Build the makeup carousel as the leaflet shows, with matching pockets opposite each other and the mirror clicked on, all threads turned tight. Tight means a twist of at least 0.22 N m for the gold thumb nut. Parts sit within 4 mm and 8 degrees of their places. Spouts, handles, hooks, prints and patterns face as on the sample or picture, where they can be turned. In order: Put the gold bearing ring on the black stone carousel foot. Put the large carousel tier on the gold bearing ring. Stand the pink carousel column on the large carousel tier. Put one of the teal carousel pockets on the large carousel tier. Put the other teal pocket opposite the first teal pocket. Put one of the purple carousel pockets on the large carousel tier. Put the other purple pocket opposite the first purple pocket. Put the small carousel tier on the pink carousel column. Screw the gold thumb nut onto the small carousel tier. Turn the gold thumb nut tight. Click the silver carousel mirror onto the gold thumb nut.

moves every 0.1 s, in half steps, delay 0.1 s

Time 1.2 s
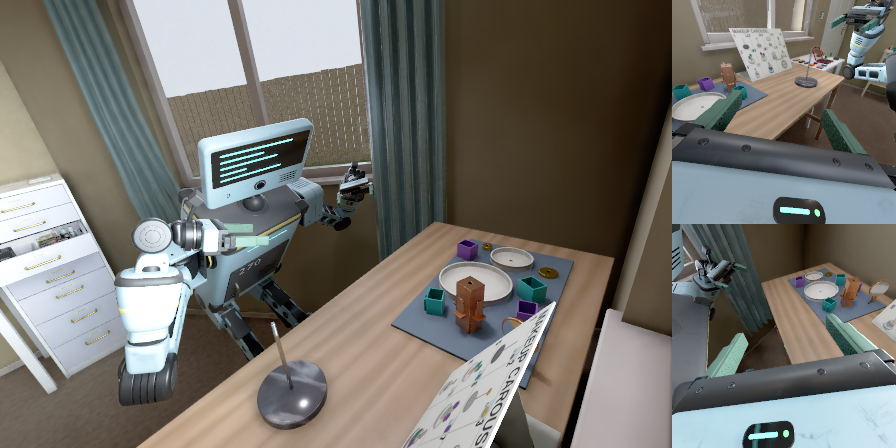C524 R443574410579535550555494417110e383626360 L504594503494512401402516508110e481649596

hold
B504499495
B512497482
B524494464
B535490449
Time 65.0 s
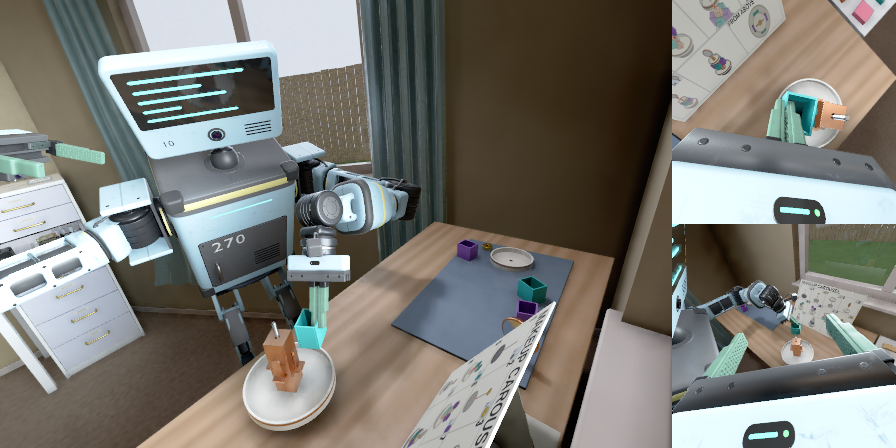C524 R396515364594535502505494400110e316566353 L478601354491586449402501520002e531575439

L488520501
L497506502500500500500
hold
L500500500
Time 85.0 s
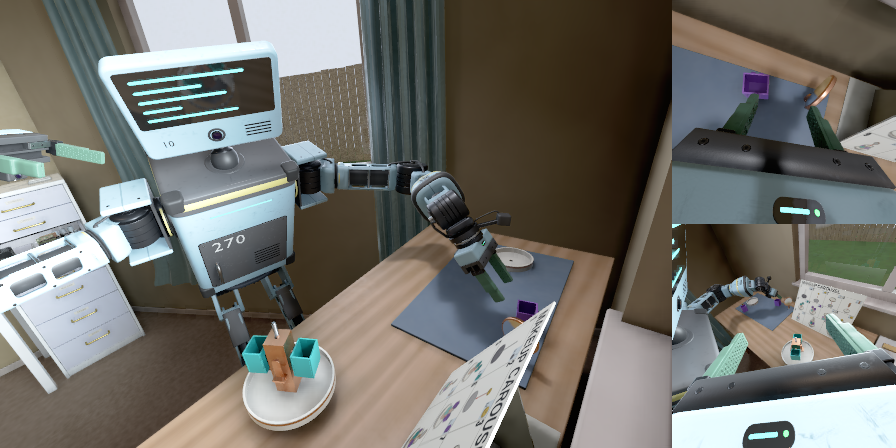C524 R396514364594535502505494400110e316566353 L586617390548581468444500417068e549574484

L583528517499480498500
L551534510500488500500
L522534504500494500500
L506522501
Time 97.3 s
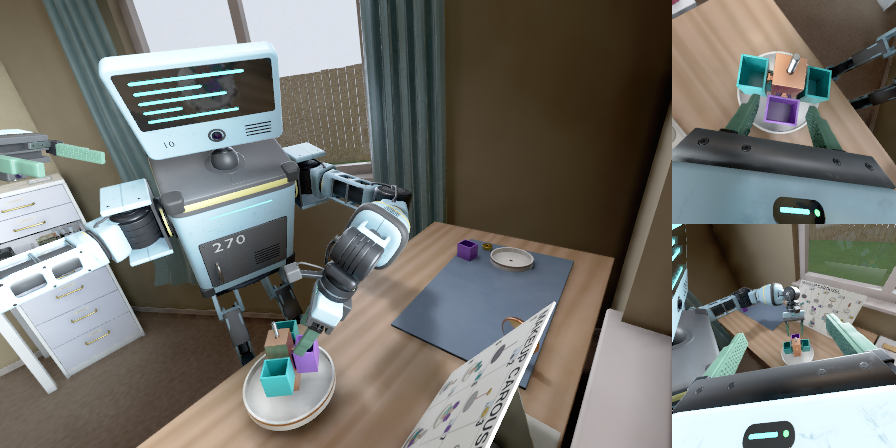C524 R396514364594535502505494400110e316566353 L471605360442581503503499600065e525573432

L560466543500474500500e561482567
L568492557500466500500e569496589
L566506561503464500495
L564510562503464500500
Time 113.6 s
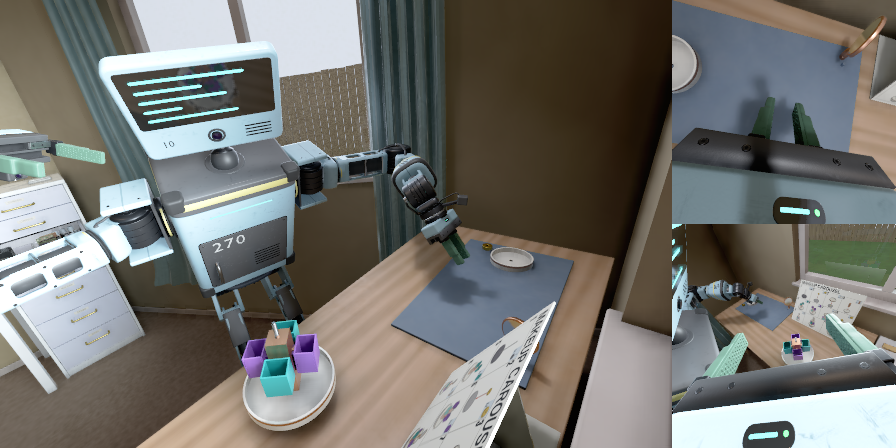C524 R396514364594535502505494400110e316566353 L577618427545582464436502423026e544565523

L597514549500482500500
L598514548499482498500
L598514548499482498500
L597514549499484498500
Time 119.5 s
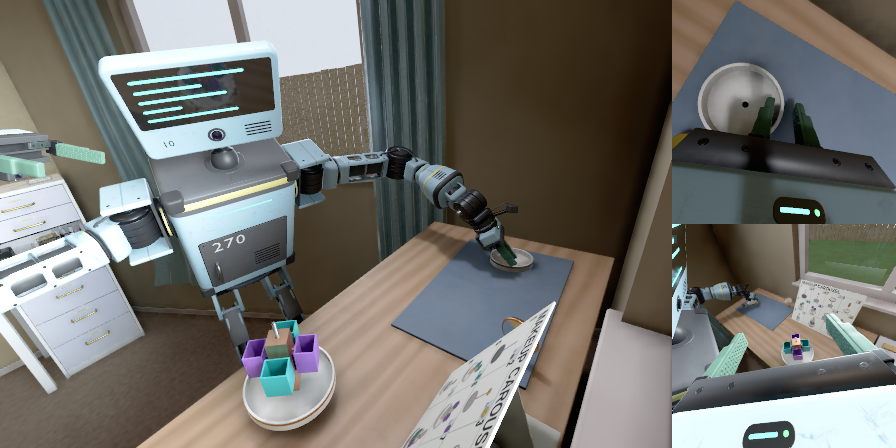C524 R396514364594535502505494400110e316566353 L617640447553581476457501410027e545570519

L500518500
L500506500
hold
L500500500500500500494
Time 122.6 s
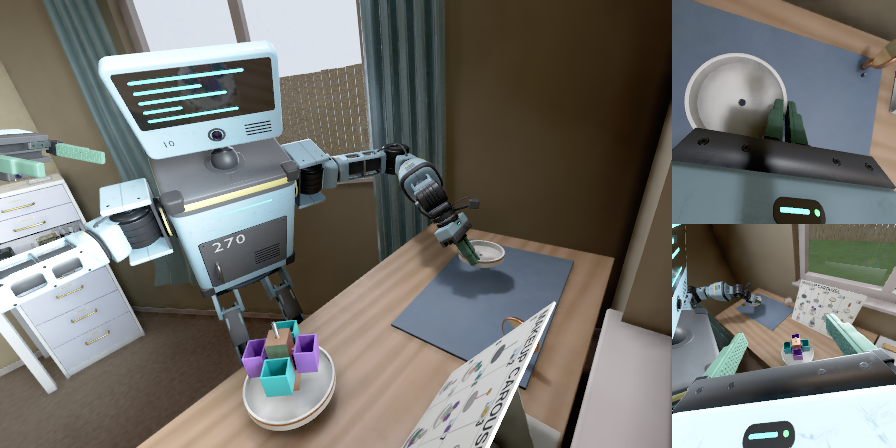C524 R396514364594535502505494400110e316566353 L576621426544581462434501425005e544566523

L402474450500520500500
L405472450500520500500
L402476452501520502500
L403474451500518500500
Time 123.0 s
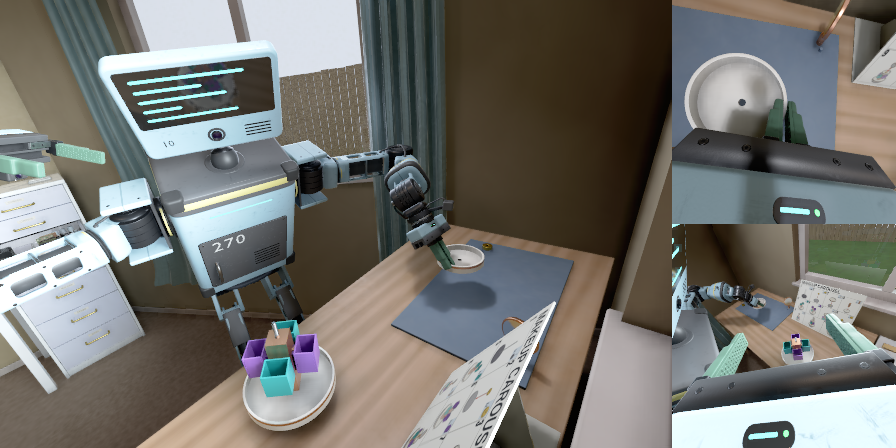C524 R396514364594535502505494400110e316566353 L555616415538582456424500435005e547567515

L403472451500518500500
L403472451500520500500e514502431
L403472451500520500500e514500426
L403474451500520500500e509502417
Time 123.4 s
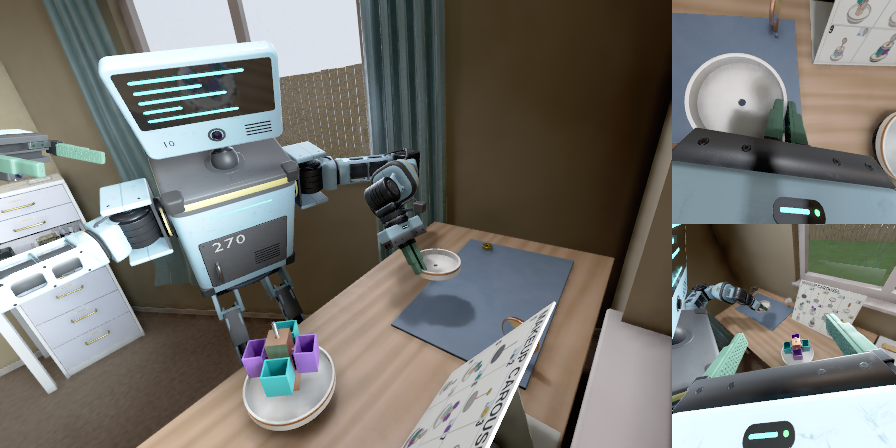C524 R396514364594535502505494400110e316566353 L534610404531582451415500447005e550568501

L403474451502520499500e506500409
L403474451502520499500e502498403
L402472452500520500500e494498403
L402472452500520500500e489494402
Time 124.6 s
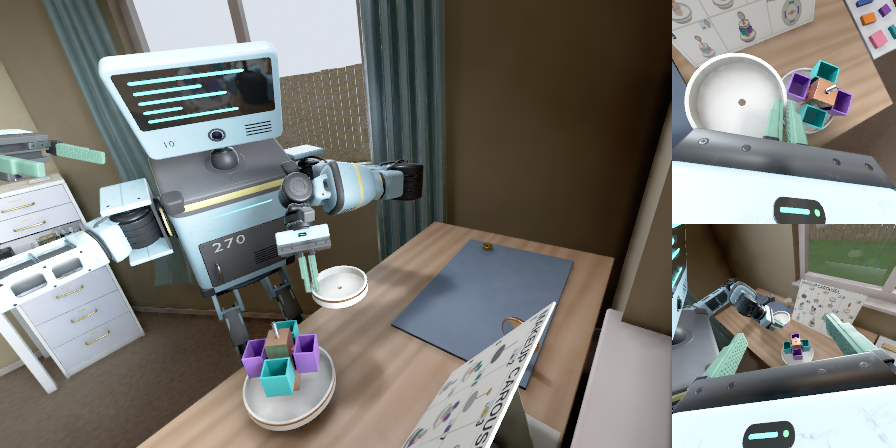C524 R396514364594535502505494400110e316566353 L471593373508582443401501487005e533563440

L403472454497518500500e436474428
L403474454497520500500e436482435
L407482456500520500500e436488442
L419496462500516500500e442492453
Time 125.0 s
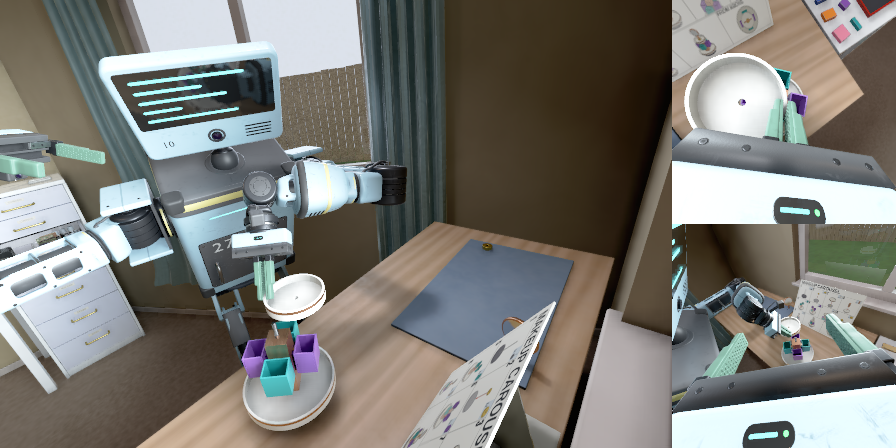C524 R396514364594535502505494400110e316566353 L450588363500582443400501501005e519558425

L448516476500510500500
L480530490
L499524498
hold
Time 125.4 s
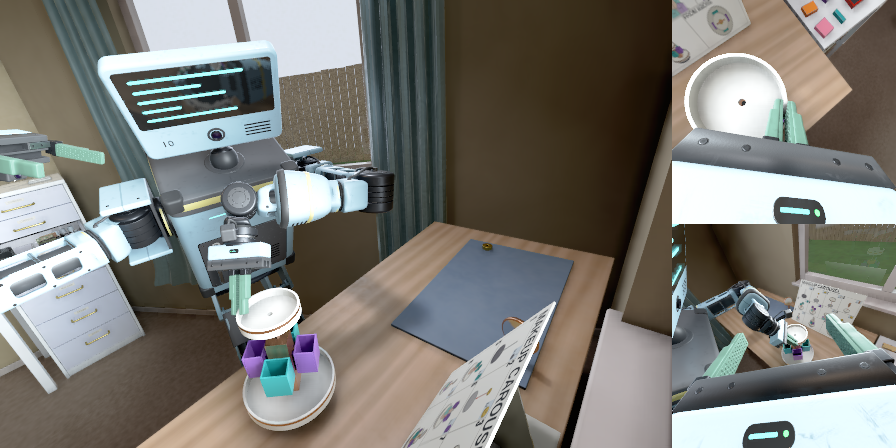C524 R396515364594535502505494400110e316566353 L443593360497582443400501506005e514560422

hold
L498498501499500498500
hold
hold
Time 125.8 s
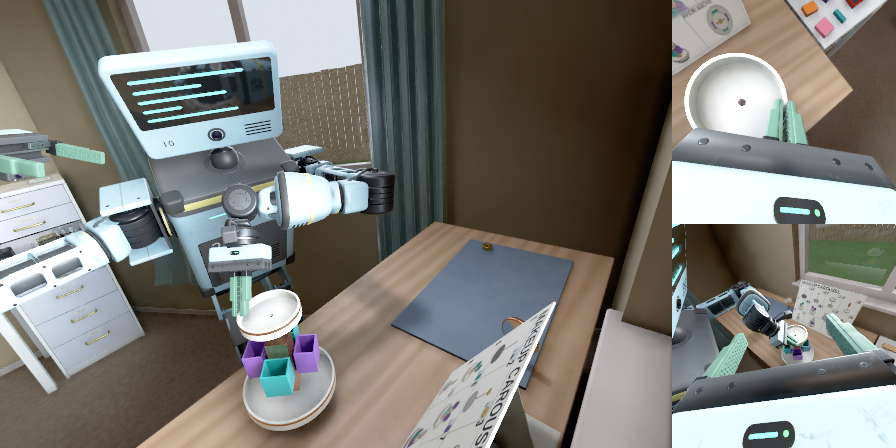C524 R396514364594535502505494400110e316566353 L443593360498582442400501506005e514560422

hold
L502508499
L503516498500502500500
L504518499
L503514500
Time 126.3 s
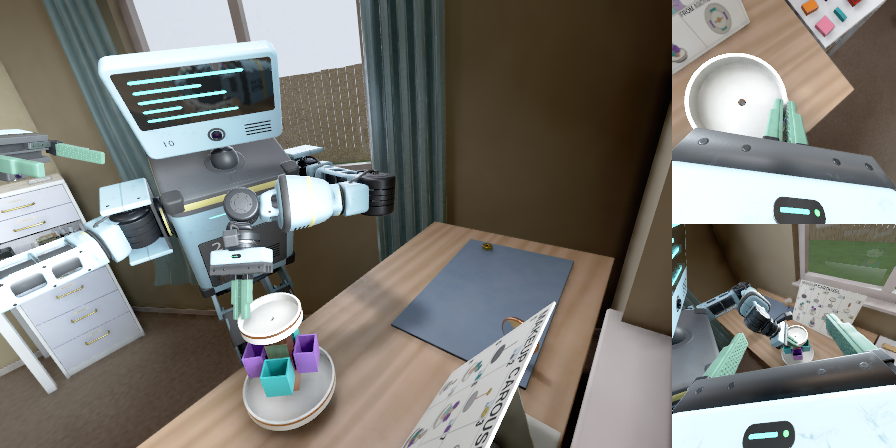C524 R396514364594535502505494400110e316566353 L444595359497582442400501507005e515562422

L500512500
L500510500
L500506500
hold
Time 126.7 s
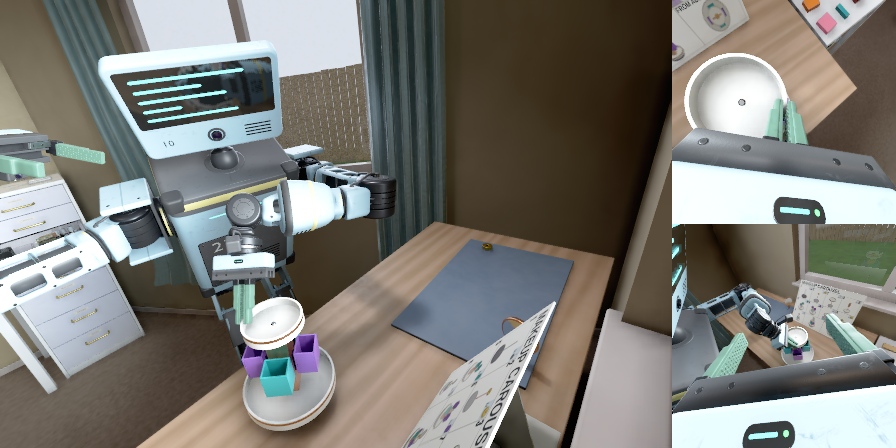C524 R396514364594535502505494400110e316566353 L444598359497582442400501507005e515564422

hold
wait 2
L501516502
L500532503499502498500
L500534503
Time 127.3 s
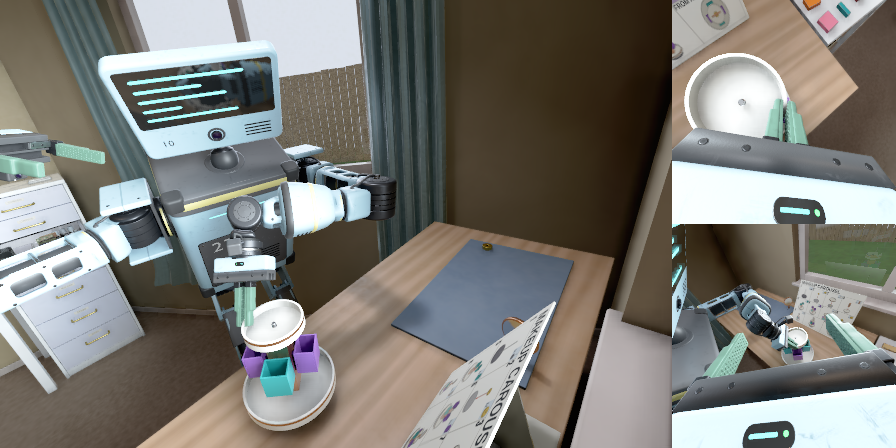C524 R396514364594535502505494400110e316566353 L444601360497582442400501507005e515566422

L500524500
L500512500
hold
L498500501500500500500
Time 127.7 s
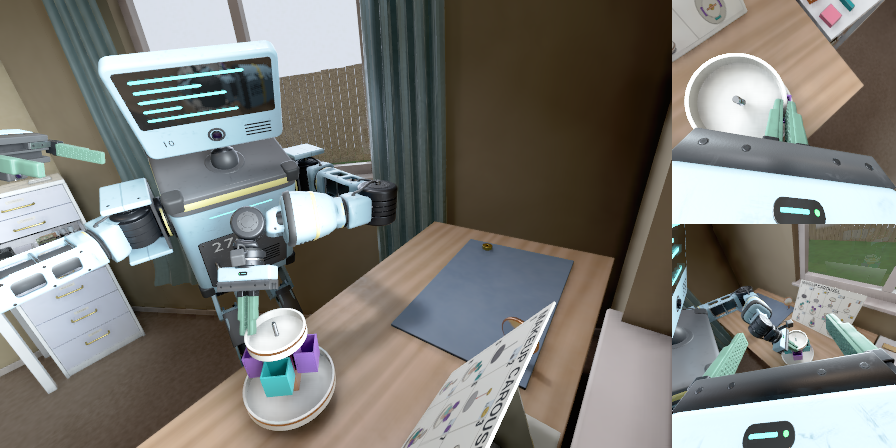C524 R396514364594535502505494400110e316566353 L444605360497582442400502507005e516568423

hold
L500500500500500500514
hold
hold
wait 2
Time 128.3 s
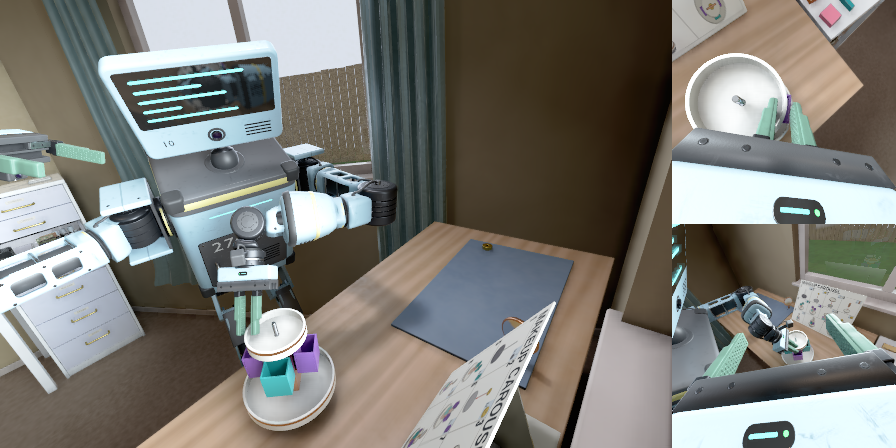C524 R396514364594535502505494400110e316566353 L444605360497582442400502507019e516568423

hold
L500478500
L500454503
L494430509
L495424521503498500500
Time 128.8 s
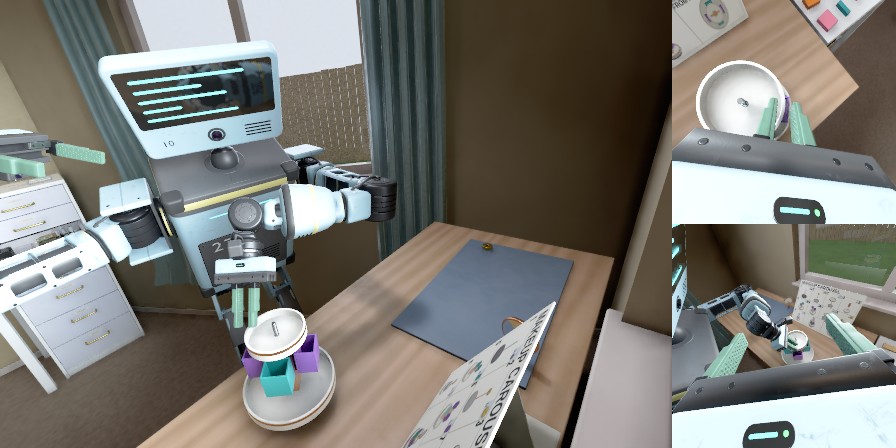C524 R396514364594535502505494400110e316566353 L443596360497581442400501507019e515563422

L529454541507494503500e527470520
L568496554508490504500e558496547
L590518561508486504500e573512564
L592520562510486503530e570514570
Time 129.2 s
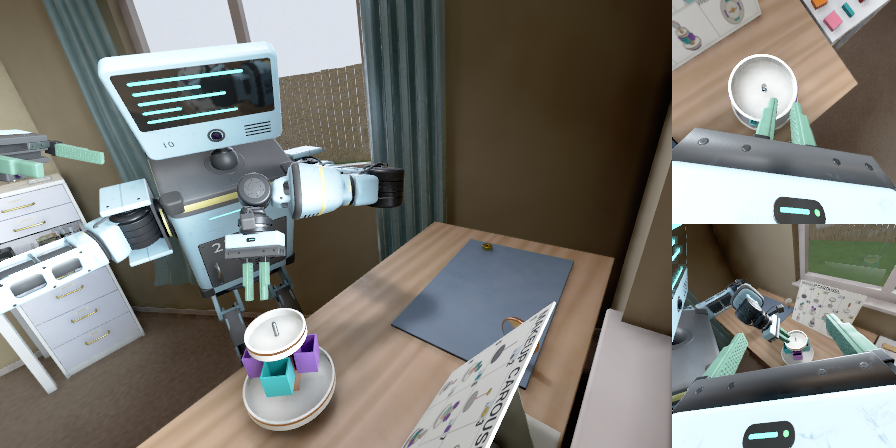C524 R396514364594535502505494400110e316566353 L455592371498584446400499501019e525561430

L589520562511488502500e566514575
L589522562511488502500e564516582
L590522561510488503500e561514592
L590520561510488503500
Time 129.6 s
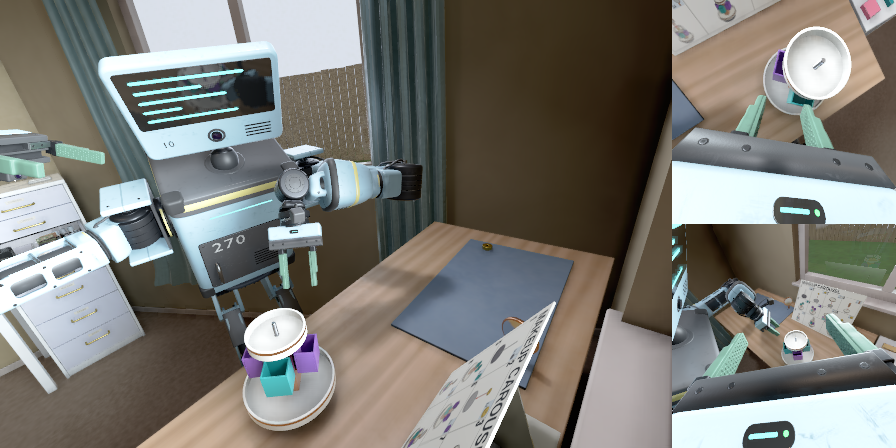C524 R396514364594535502505494400110e316566353 L474596384501588452400497491049e539564448

L590520564510488503500
L589520562510488503500
L589520562510488503500
L589520562510488503500
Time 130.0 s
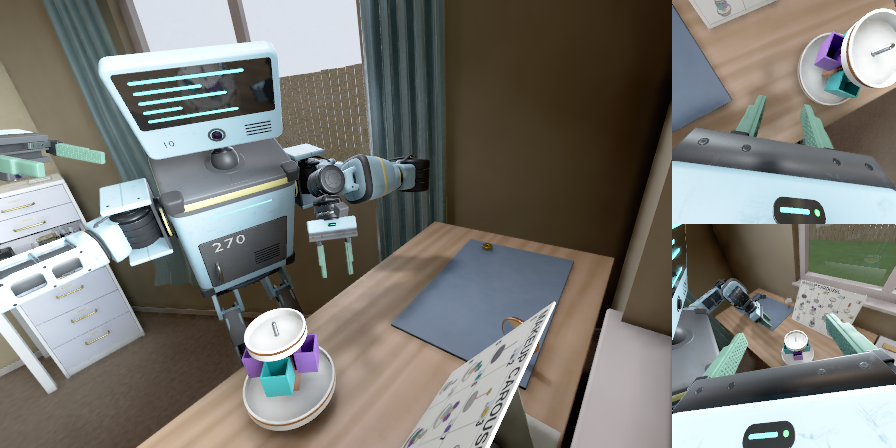C524 R396514364594535502505494400110e316566353 L494600398502591458402495482049e548567471

L589520562510486503500e516496614
L589520562511486502500
L589520562508488501500
L589520562508488501500
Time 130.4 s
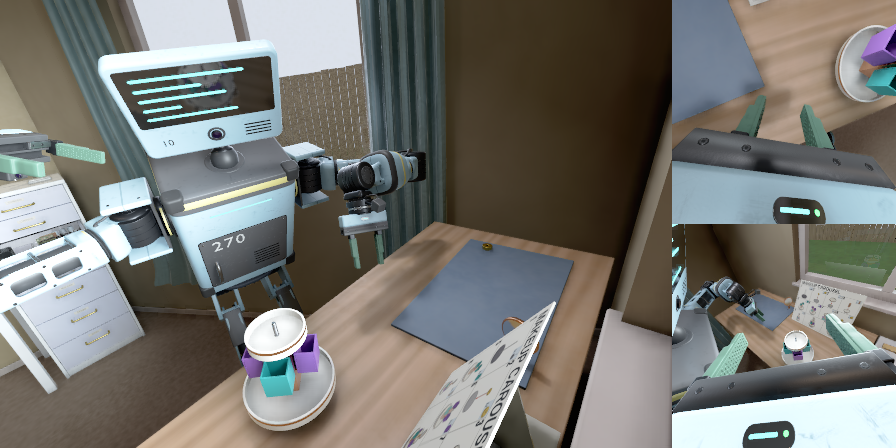C524 R396514364594535502505494400110e316566353 L513604411504593465404494473049e550566496

L589518562510488503500
L589518562510488503500
L589520562510488503500
L589520562510488503500
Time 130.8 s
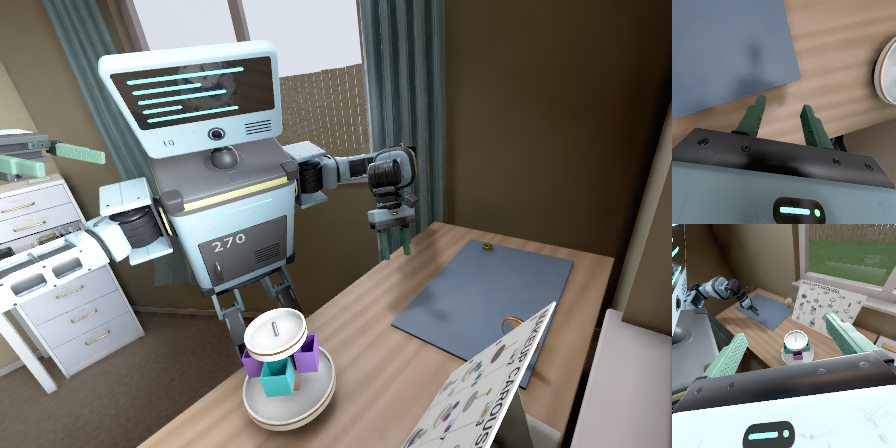C524 R396514364594535502505494400110e316566353 L532609425504596471407493464049e547565515

L589520562510488503500
L589520562510486503500
L589518562510486503500
L589518562508488501500
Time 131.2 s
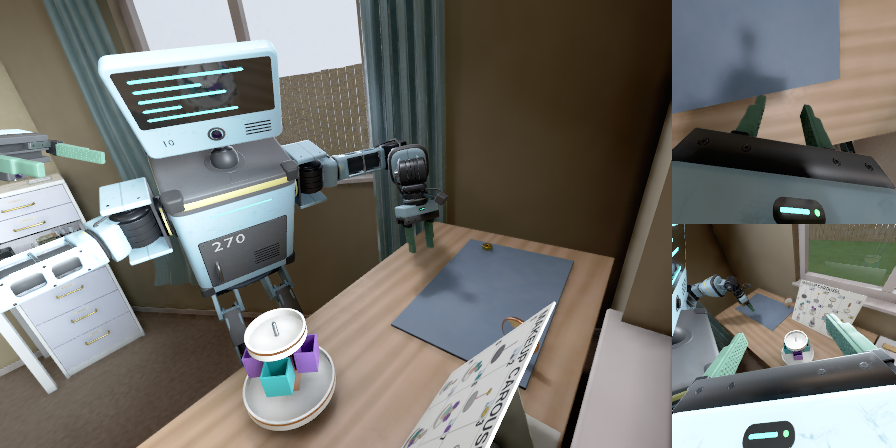C524 R396514364594535502505494400110e316566353 L551613439504598478411493455049e542562527

L589518562508488501500
L589520562510488503500
L587520563510488503500
L586520561510488503500e498504504
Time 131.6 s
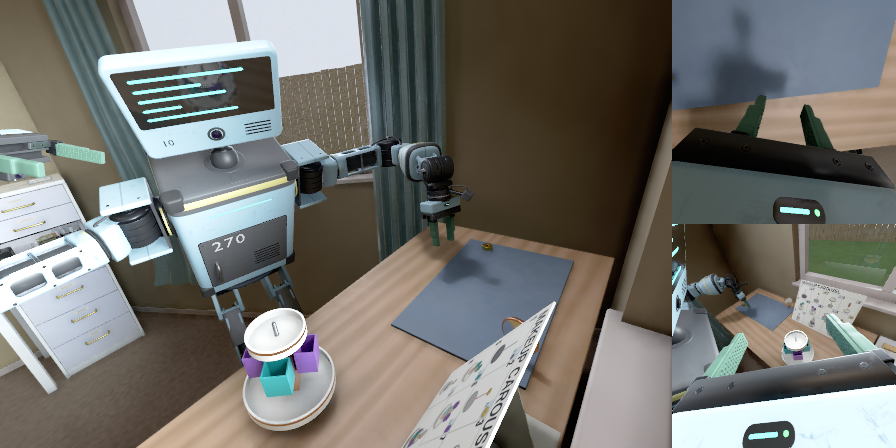C524 R396514364594535502505494400110e316566353 L570617452503599485415494447049e539561532

L589518562511488502500e500506500
L588518560510488503500e504506492
L588518560508488501500e506504488
L587520563508488501500e510508483
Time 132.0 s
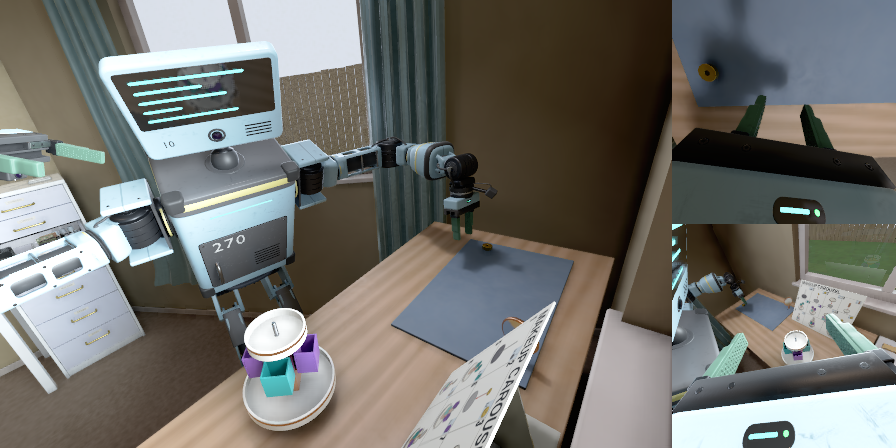C524 R396514364594535502505494400110e316566353 L588621466501600492421496439049e540562531

L587518563510486500500
L588520560511488502500
L581526555510488503500
L569532549507490503500
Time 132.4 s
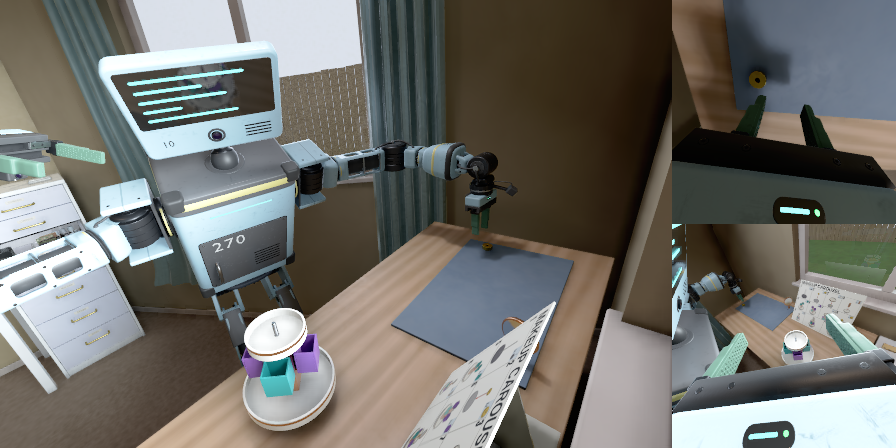C524 R396514364594535502505494400110e316566353 L606625479499600498427498432049e544565523

L544536530504494499500e513508471
L520536510
L506522501
L500510500
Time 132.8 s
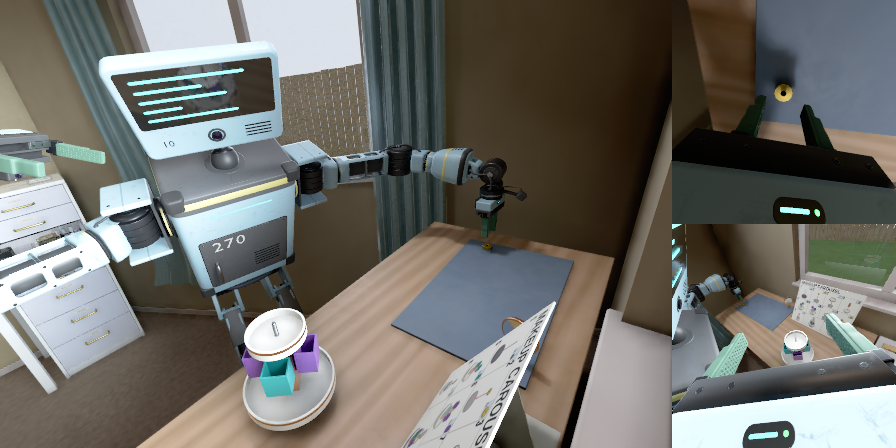C524 R396514364594535502505494400110e316566353 L612632483499600500429499430049e545567519

hold
hold
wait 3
L500516500
L500534500
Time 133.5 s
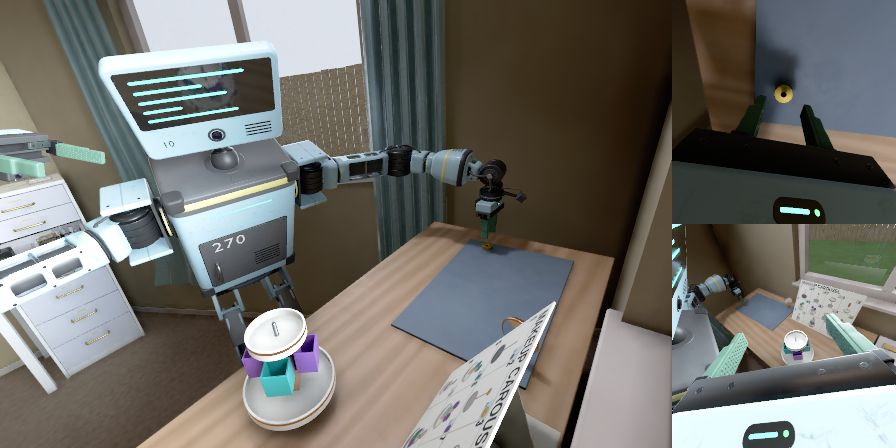C524 R396514364594535502505494400110e316566353 L612633483500600500429500430049e545567519

L500548500
L500550500
L498544501
L500534500
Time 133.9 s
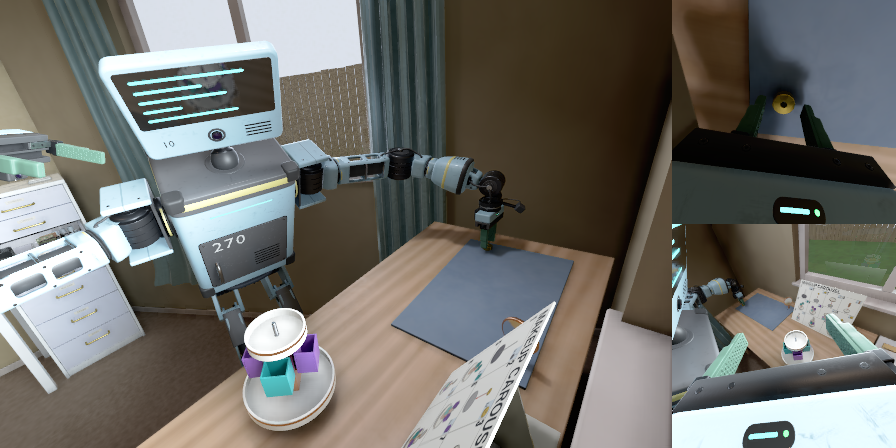C524 R396514364594535502505494400110e316566353 L612643483500600500428500430049e546570517

L501518502
L500506500
hold
L500500500500500500460
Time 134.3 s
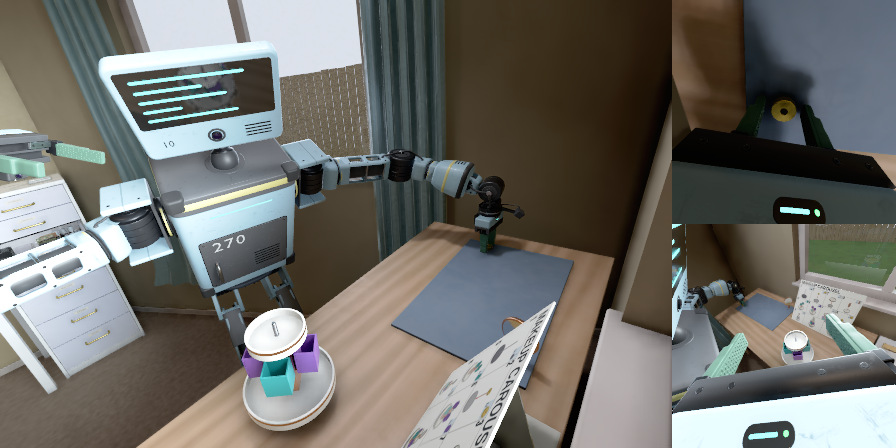C524 R396514364594535502505494400110e316566353 L612645483500600500428500430049e546571516

L500500500500500500460
L500500500500500500460
hold
hold
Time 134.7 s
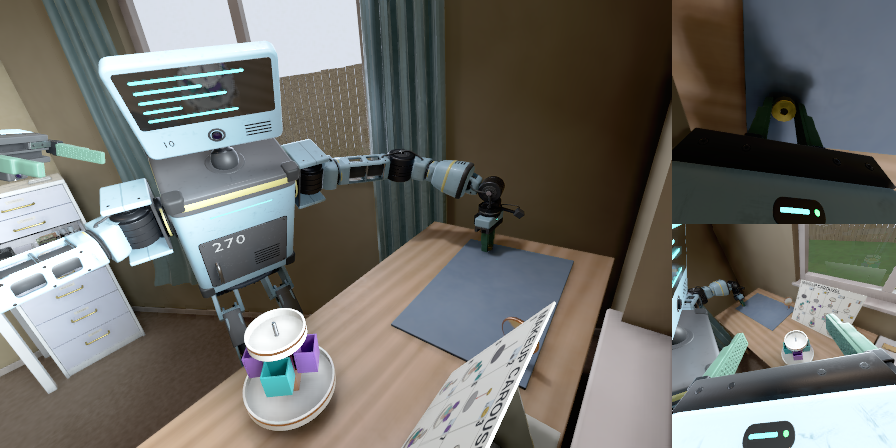C524 R396514364594535502505494400110e316566353 L612645483500600500428500430031e546571516

hold
L500478500
L496454498500498500500
L478438484500496500500
L458436466500492500500
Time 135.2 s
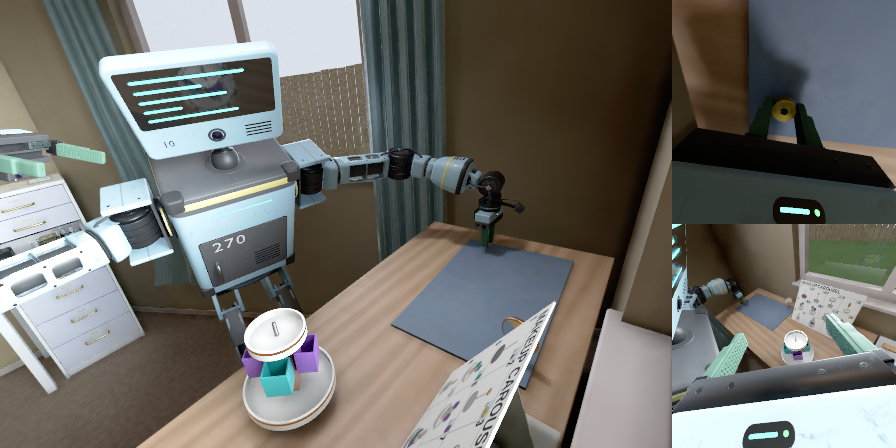C524 R396514364594535502505494400110e316566353 L611638482500600500430500429031e545568519

L438448451500488500500
L425466440501486502500
L419474435501486502500
L418476433500486500500
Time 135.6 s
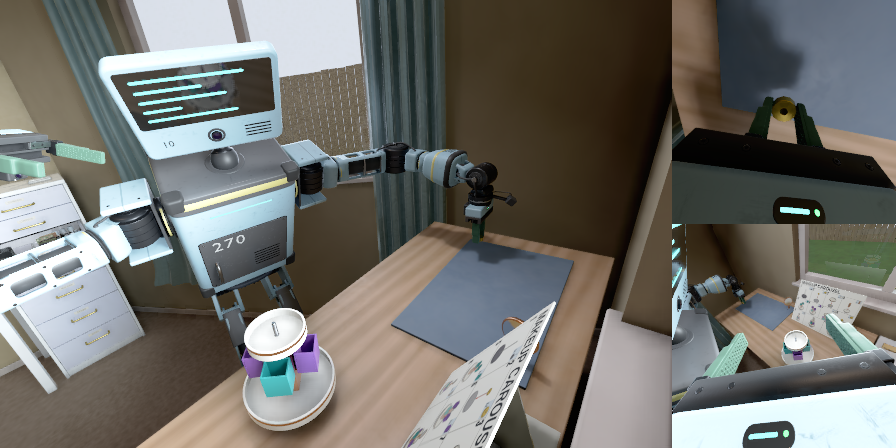C524 R396514364594535502505494400110e316566353 L596629470500600501437501423031e543565524

L416474435500486500500
L418476433498484501500
L418474433498484501500
L418476433500486503500
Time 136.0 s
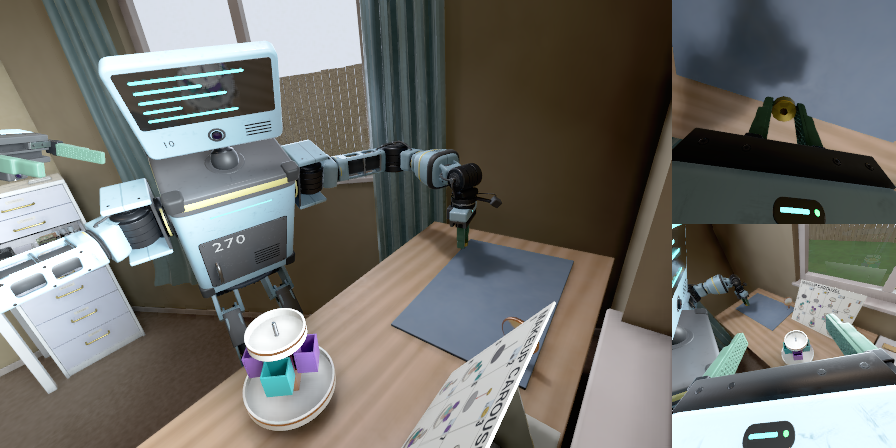C524 R396514364594535502505494400110e316566353 L578624456501600501446501416031e543565524

L418474433501486502500
L418476433500484500500e516500464
L419474435500484500500e515498460
L419474435498484501500e515504452
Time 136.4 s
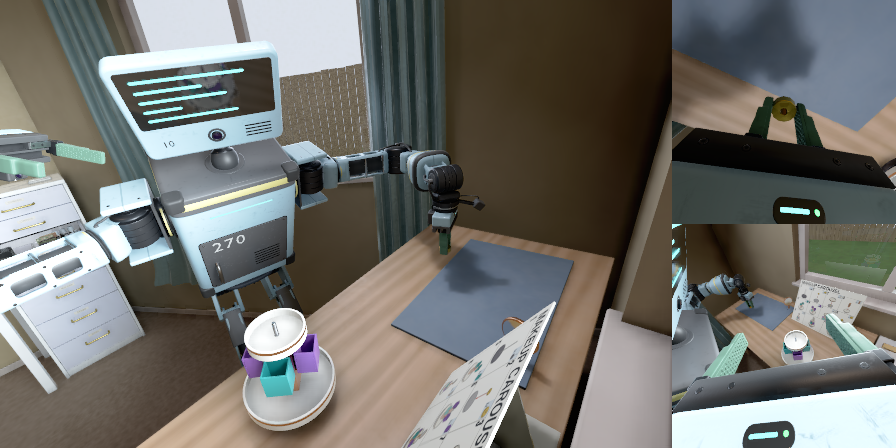C524 R396514364594535502505494400110e316566353 L561618441501600501455501410031e546565516

L417476436500486503500
L417476436501486502500
L418476433500484500500
L418476433500484500500
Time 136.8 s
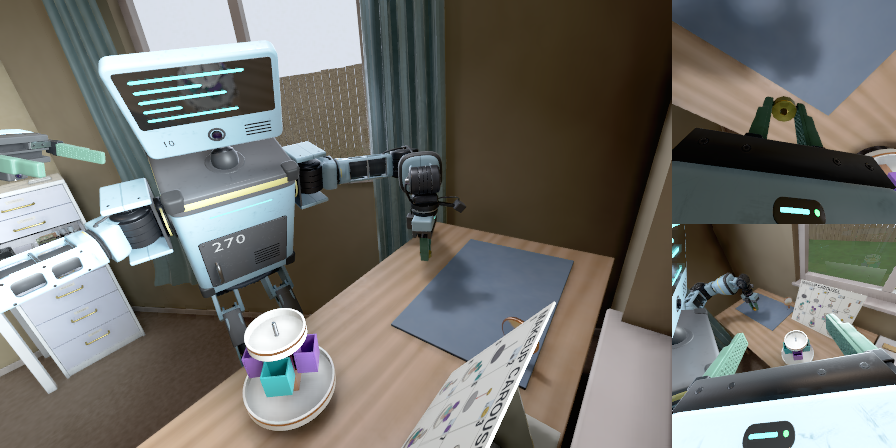C524 R396515364594535502505494400110e316566353 L543613427501600501466501406031e549567503

L419474435500486500500
L419474435500486500500e504496413
L419474435498484501500e498492408
L419474435498484501500e494490409
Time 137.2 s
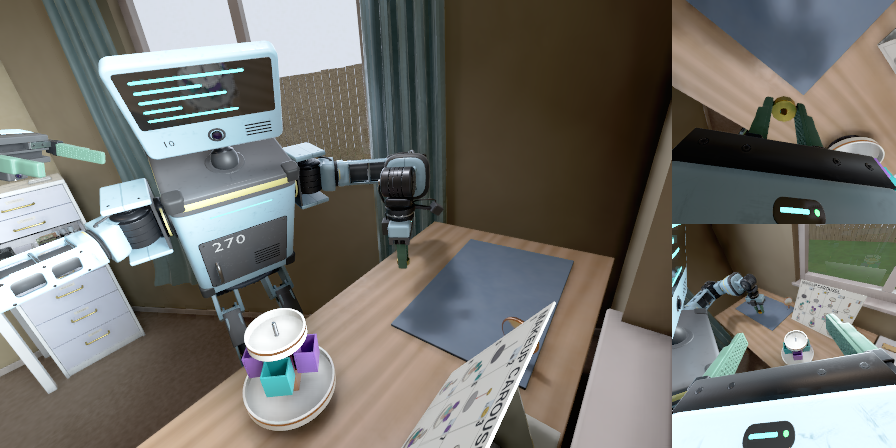C524 R396514364594535502505494400110e316566353 L526608413501600501476501403031e550567484

L417474436500486500500
L417476436500486500500
L416476435500484500500e473478401
L418474433500484500500e469462409
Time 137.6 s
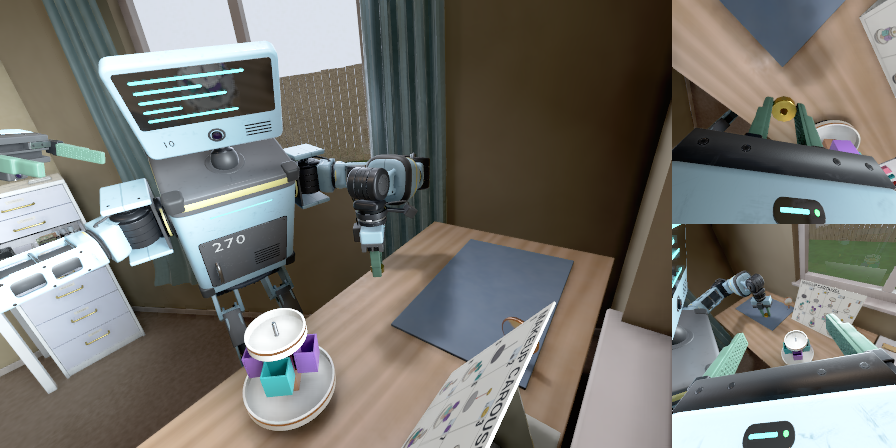C524 R396514364594535502505494400110e316566353 L508603399501600501487502401031e546564463

L419474435498486501500
L419474435498486501500
L417476436500486500500e449468416
L419474435500486500500e445454424
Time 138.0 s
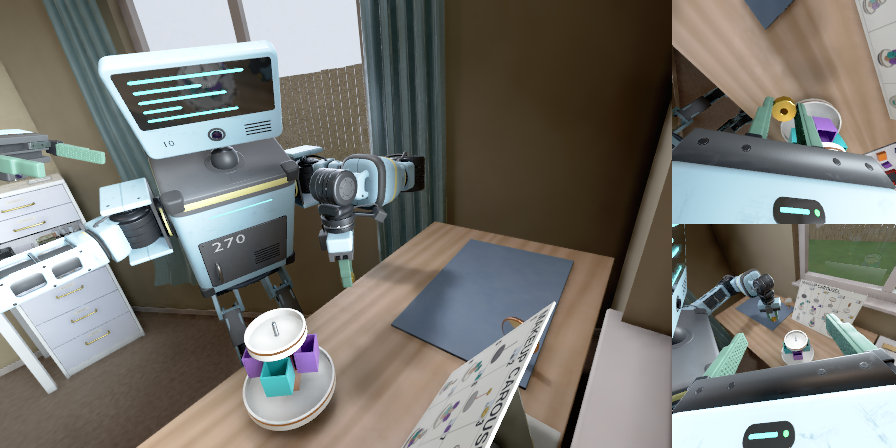C524 R396515364594535502505494400110e316566353 L490597385501600501498501400031e536557444

L419474435500484500500e436458425
Re503502498 L419474435498484501500
L417476436498486501500
L418478438500486500500
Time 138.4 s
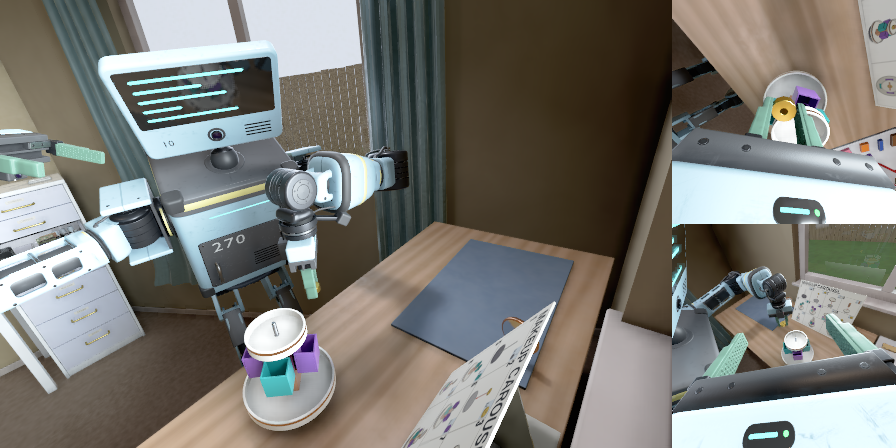C524 R396515364594535502505494400110e316566353 L472592371501600501510501400031e521551428

L424484439499486498500
L432500446498488501500
L457518464498492501500
L482530486
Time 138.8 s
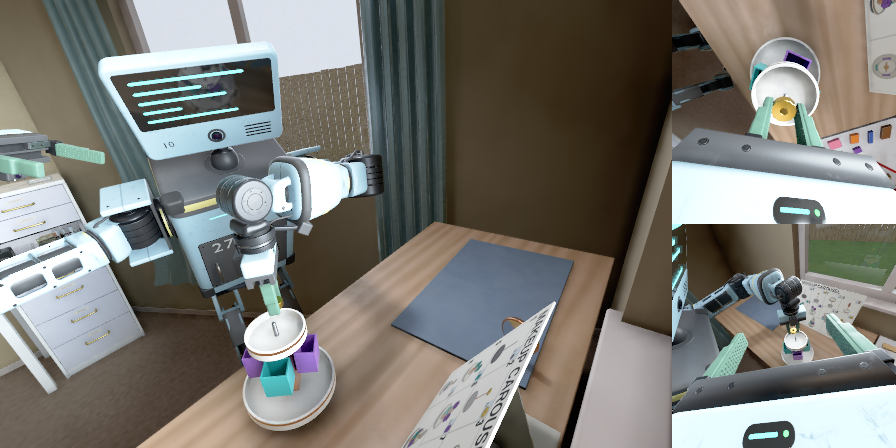C524 R396514364594535502505494400110e316566353 L458591360501600501518501402031e506549418

L499522498
L501508502
L500500500
hold
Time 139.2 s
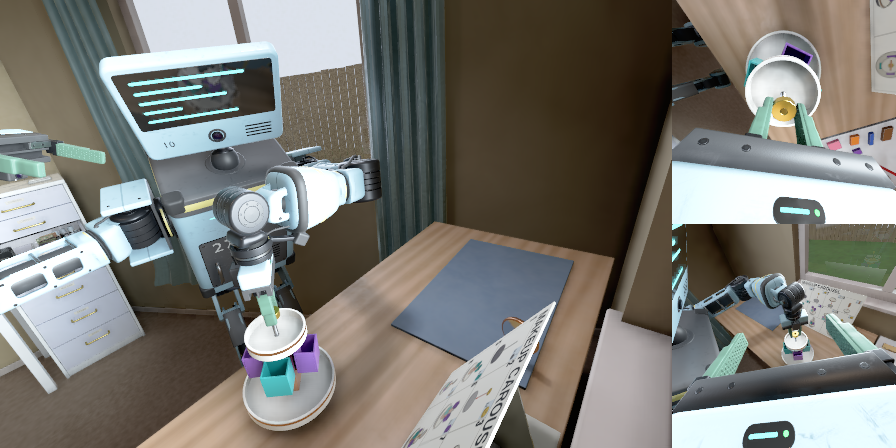C524 R396514364594535502505494400110e316566353 L458594360501600501518501402031e506551418

hold
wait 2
L498508501
L498518501500500497500
L500520503
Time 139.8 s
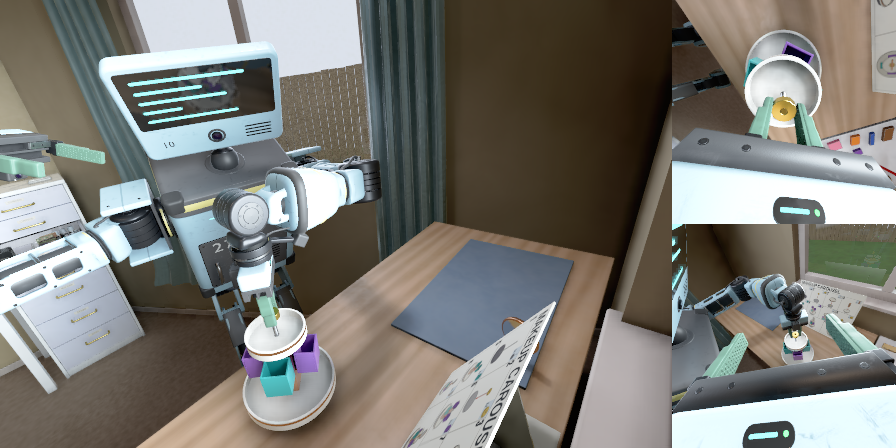C524 R396514364594535502505494400110e316566353 L458596360502600501518500402031e506552417

L498516501
hold
hold
hold
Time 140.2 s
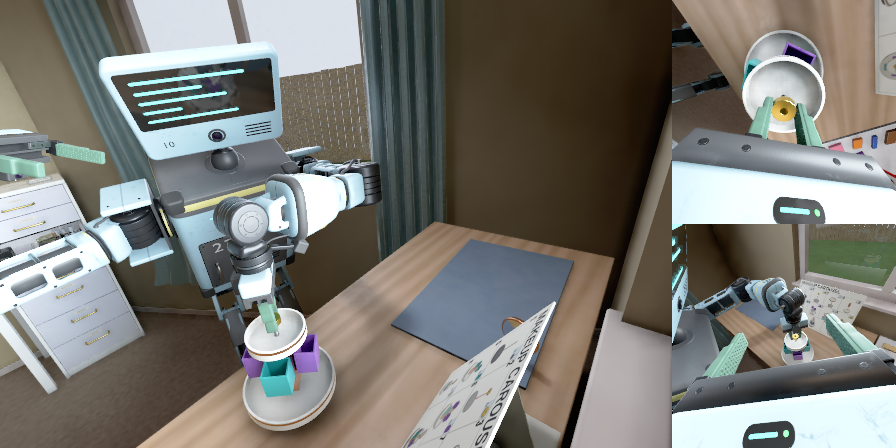C524 R396514364594535502505494400110e316566353 L458599360503600501518501402031e506553417

L502508499500490500500
L502516499500482500500
L501520502500480500500
L500518500498480501500
